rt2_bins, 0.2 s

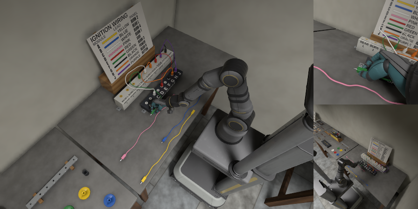R 466 130 917, 16 46 -87, 99 -11 12, 1, tips 13 30 104, 13 49 105, 6 38 53. Base. Camera 136 560 1873, 31 -43 -85, -81 -59 1

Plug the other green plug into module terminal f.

0 129 118 133 113 118 149 255 128 128 128 128 128 128 128 128 128 128 128 128
